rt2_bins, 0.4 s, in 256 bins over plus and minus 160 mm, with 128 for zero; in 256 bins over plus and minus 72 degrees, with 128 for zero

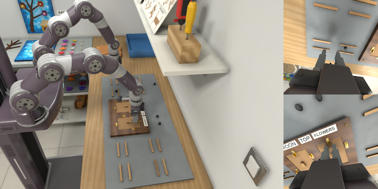R 529 -74 849, 0 0 -100, -18 -98 0, 14. L 444 315 907, 1 0 -100, 0 -100 0, 32. Base. Camera 398 -914 1709, 15 77 -62, 99 -16 3

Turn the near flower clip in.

0 85 124 133 128 127 58 216 128 128 128 128 128 128 168 128 128 128
